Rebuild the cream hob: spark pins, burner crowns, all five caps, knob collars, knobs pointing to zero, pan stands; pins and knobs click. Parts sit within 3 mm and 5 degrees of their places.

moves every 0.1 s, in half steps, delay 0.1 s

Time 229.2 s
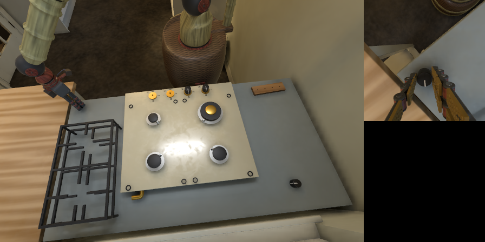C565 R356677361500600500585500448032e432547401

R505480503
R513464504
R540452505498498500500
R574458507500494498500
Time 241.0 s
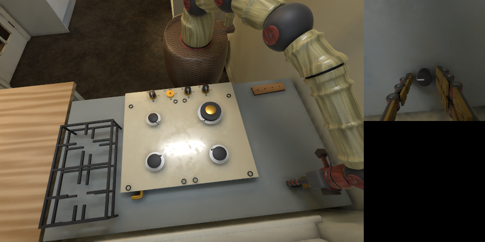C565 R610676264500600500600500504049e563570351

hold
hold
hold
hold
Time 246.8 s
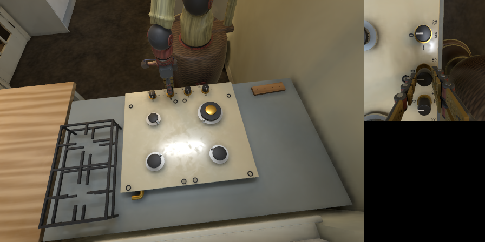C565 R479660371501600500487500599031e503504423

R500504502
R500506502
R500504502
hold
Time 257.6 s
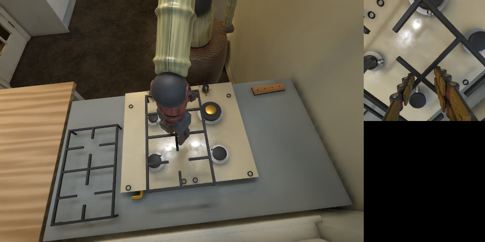C565 R493641304500600499577500437042e504511390

R601490529
R601490531
R601490531500500498500
R599496531
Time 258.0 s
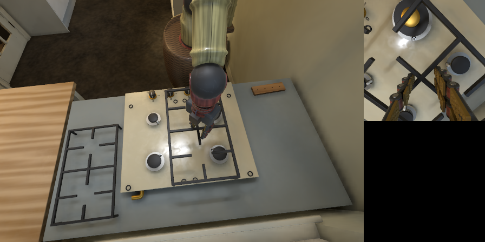C565 R514641310499600500577500437042e512509394

R592504528
R569526520
R539546513
R513548506
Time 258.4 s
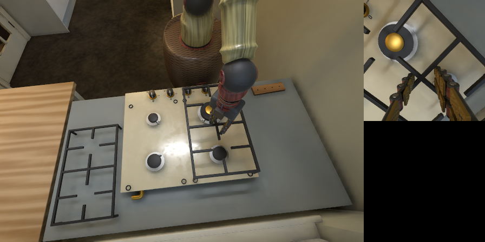C565 R531646315500600499577500436042e519509396

R500532502
R496510501
Re501518494
hold
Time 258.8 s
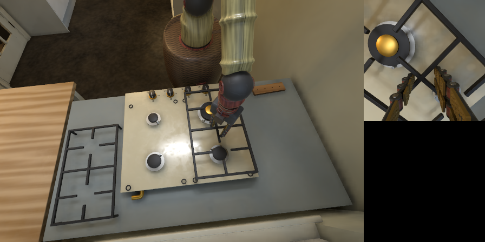C565 R532653315500600500577499437042e520512392

hold
R496494501
R494500501
R494504501
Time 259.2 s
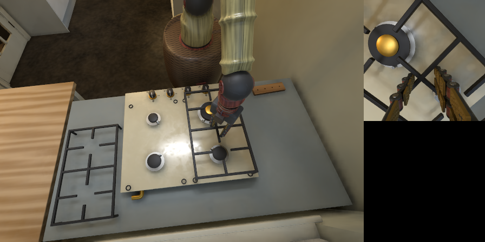C565 R532654315500600500577499437042e520513392

R496502503
R498500502
R498498502
R498498502
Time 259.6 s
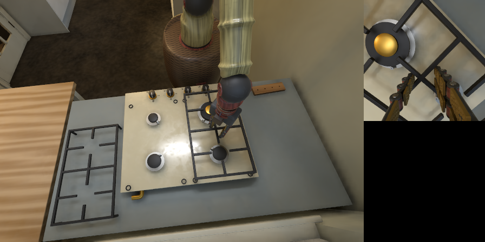C565 R531656315500600500577499437042e520514391

R498496502
R498496502
R498496502
R498494502500500500500
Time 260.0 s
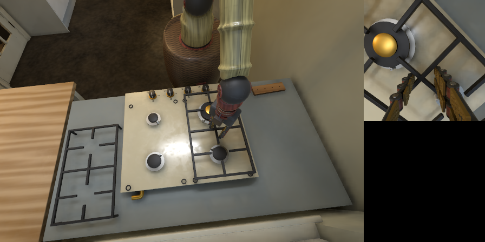C565 R531658315500600500577500437042e520515390

hold
hold
R498500502500500500516
hold
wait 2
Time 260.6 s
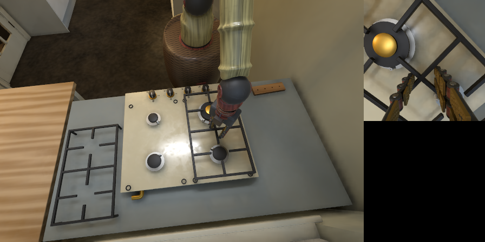C565 R531658315500600500577500437042e521515389

hold
hold
hold
hold
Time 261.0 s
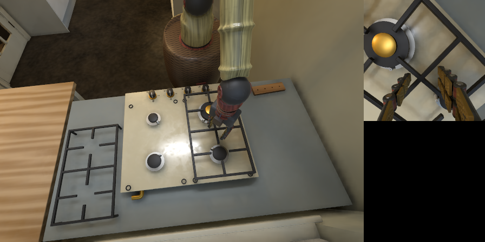C565 R531658315500600500577500437058e521515389

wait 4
R496496501
R494496501
hold
hold
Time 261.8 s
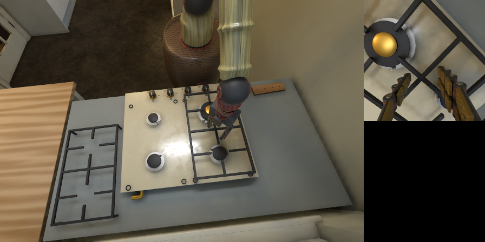C565 R531658315500600500577500437058e520515389

hold
R498480502
R494462501500500500508
R470450493
R443452486
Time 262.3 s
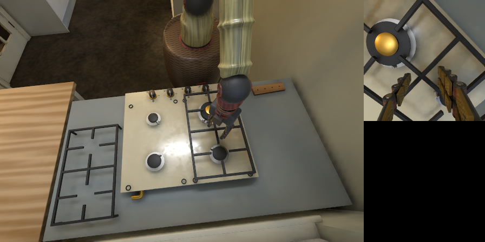C565 R531656315500600500577500437058e520513391

R413464477
R395480472
R389492471
R389496469
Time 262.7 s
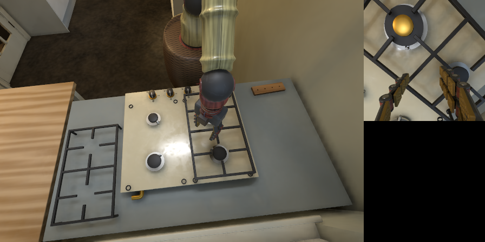C565 R515648311501600500577500436066e513512392

R389498471
R389500471
R389502471
R390504473
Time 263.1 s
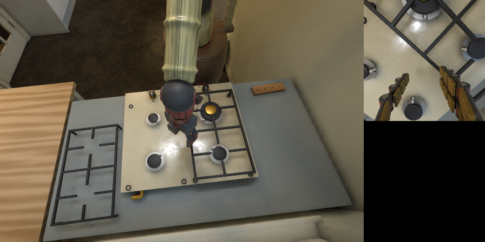C565 R493648304501600500577499437066e504515387

R392506473
R391508471
R391510471
R391510471
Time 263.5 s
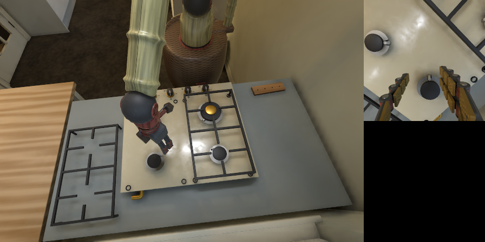C565 R470649298501600500577499437066e494520380

R393510472
R393510472
R393514472
R393512470
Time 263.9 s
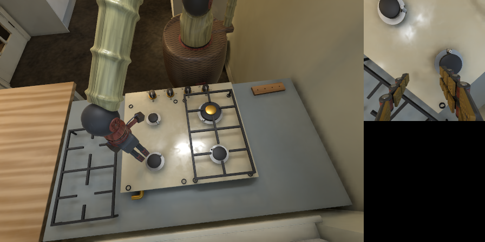C565 R447652292501600500577500437066e482528374

R393514472
R393514472
R395516472
R395514472
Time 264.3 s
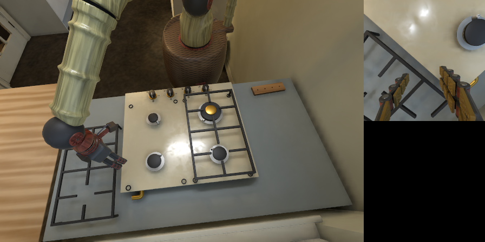C565 R428655286501600501577500437066e470539367

R398514473
R406512476
R427508480
R451504486
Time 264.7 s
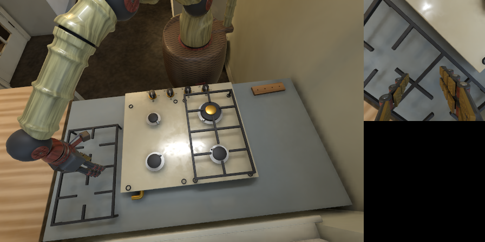C565 R403659279501600501577500437066e458554362

R477500496
R494496501
hold
hold
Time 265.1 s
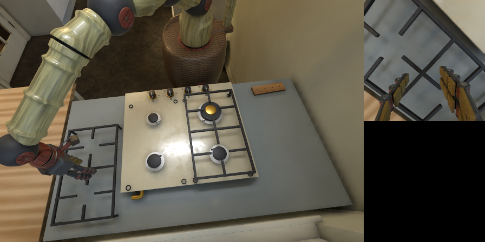C565 R396660277501600500577500437066e454560360

hold
hold
R504496501
hold
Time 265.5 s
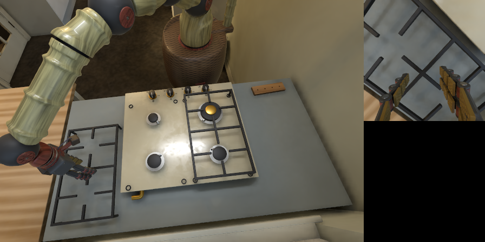C565 R396660277500600500577500437066e454560360

hold
hold
R502514502500498500500
R500532502500496500500
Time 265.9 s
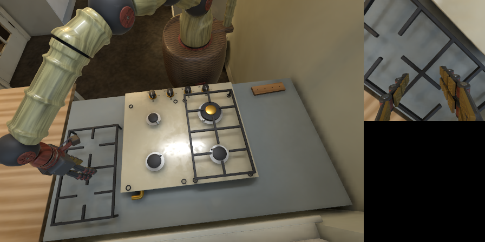C565 R397660277500600500577500437066e454560360

R502540502
R500528502498498500464
R503516504
R503504504
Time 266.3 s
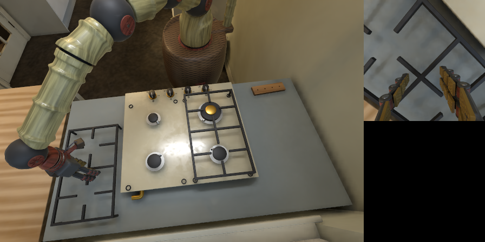C565 R397668277500600500579500438066e453564359

hold
hold
hold
hold
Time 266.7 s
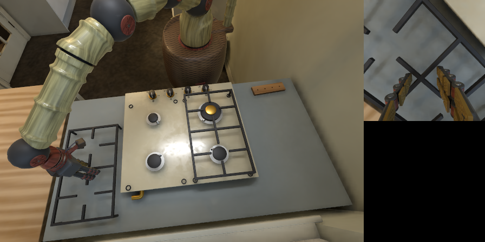C565 R397669277500600500579500438050e453565359

hold
hold
hold
hold
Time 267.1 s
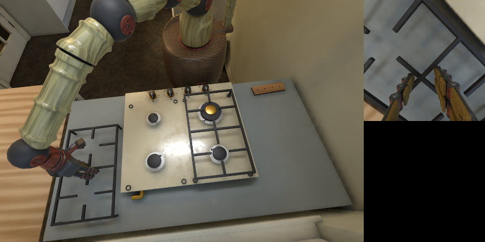C565 R396669276500600499578500438043e453565359

hold
R503484504
R503472504
R503448504
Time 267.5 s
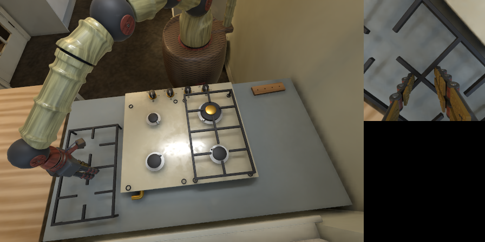C565 R397669277500600500579500438042e454564359

R500422502
R500392502
R505384505
R524390512
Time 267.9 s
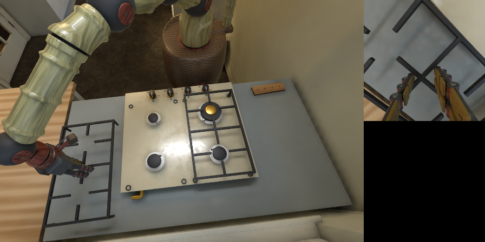C565 R397655277501600500579499438042e455558361

R549412524
R575444535
R591468543
R598486548502500500500
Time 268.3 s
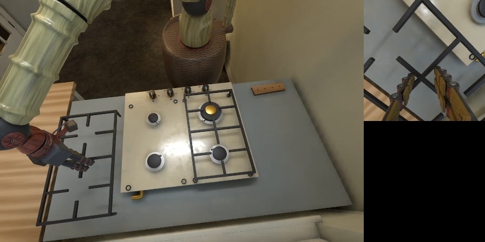C565 R408641282500600498579499438042e462542367

R596488546
R596488546
R597488546504502497500
R598486548
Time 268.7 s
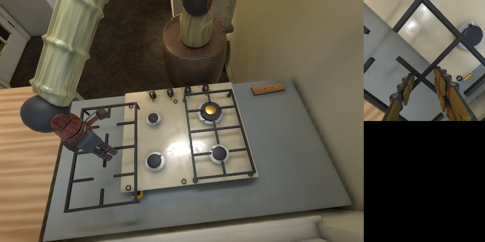C565 R425641290499600498578499438042e473529375

R598486548
R596488546
R596490546502500500500
R596496546
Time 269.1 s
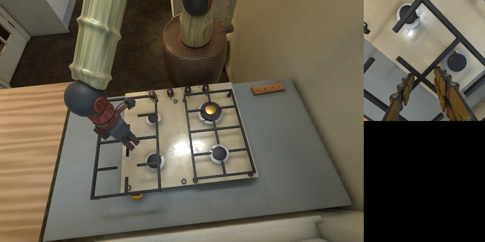C565 R447641300500600499577499437042e484519383

R591504543
R569524532
R540542519
R516546511
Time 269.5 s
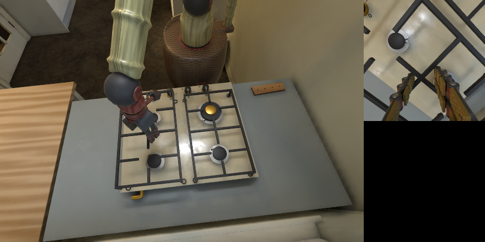C565 R462644307500600499577500437042e492514388

R505534503
R500510502
hold
R503486504
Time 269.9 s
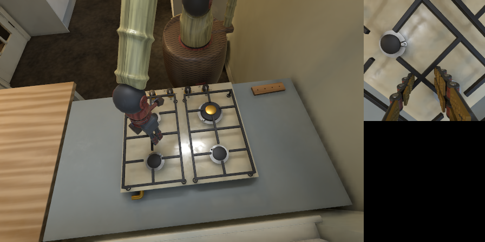C565 R464654308501600500577500437042e491518385

hold
hold
R500494502
R501498504
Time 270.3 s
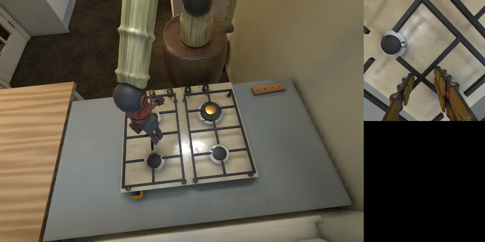C565 R464653308500600500577500437042e491518385

R501502506
R501502504
R500498502
R502496502
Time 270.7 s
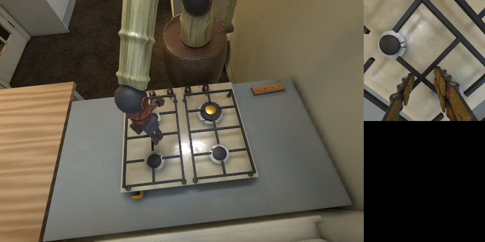C565 R464656308500600500577500437042e491519384

R502496502
R503498504
R501496504
R501494504
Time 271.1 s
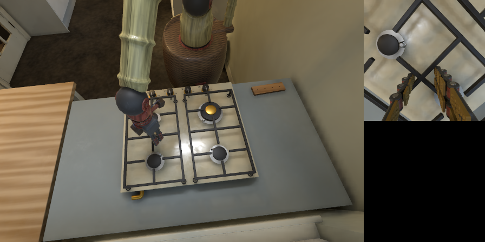C565 R464657308500600500577500437042e491519383

Re499514494
hold
hold
hold
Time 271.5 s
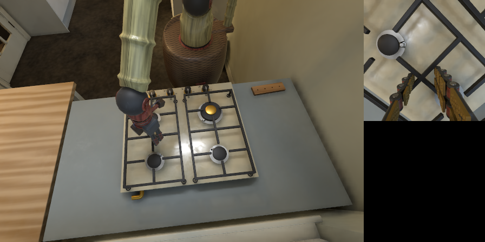C565 R464657308500600500577500437042e491520384

R502500502500500500516
hold
hold
hold
hold
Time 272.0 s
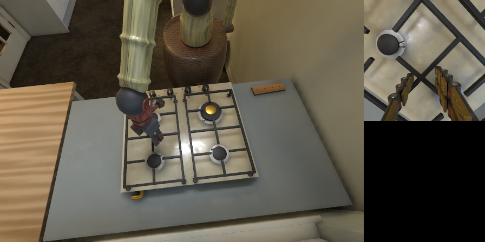C565 R464658308500600500577500437050e491520383

hold
hold
hold
hold
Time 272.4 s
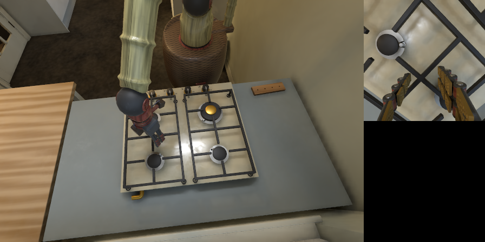C565 R464658308500600500577500437058e491520383

R501480504
R501460504500500500540
R503434508498500500540
R507418517500500500540
R515408536500500500540
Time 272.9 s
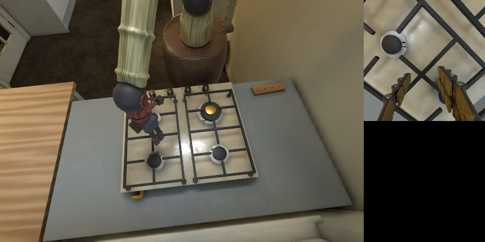C565 R464651309500600500577500437058e492517387

R520410555500500500540
R527418572500500500540
R531424582502500500540
R531434584502500500540
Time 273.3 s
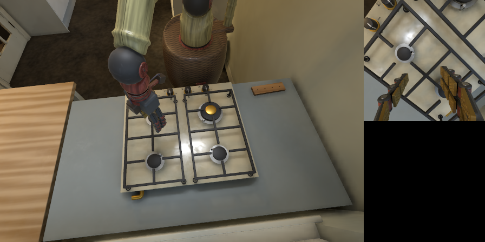C565 R468634319500600499578499437073e497507402

R528442578502500500540
R521454563502500500540
R516468544502500500532
R508484523
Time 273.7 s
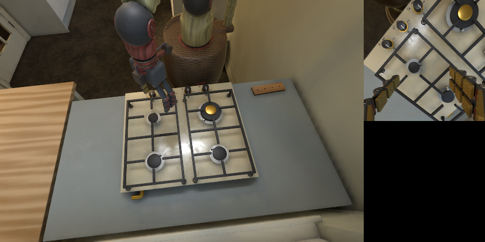C565 R473622334500600498578499437108e504500419

R503494508
hold
hold
hold
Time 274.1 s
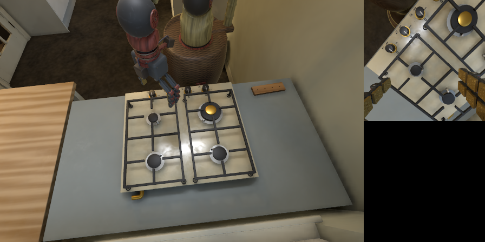C565 R474620336500600499578500437131e505499422

hold
R501496504
R499496504
hold
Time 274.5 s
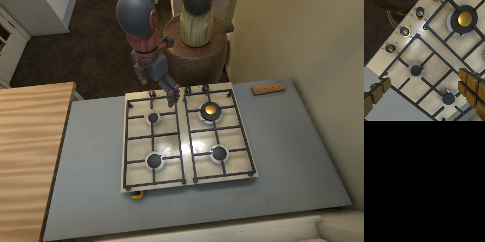C565 R474620337500600499578500437131e505499422

hold
hold
hold
hold
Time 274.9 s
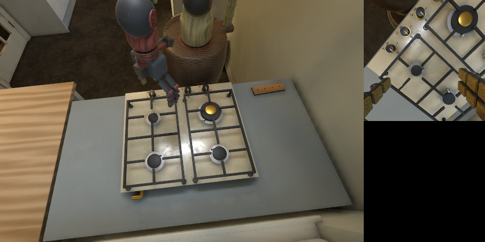C565 R474620337500600499578500437131e505499422

hold
hold
hold
hold
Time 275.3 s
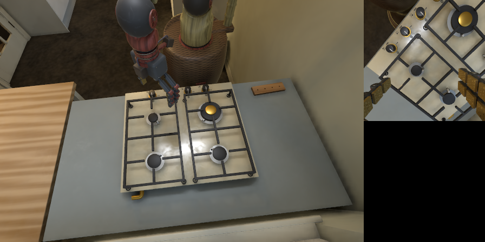C565 R474620337500600499578500437131e505499422

done
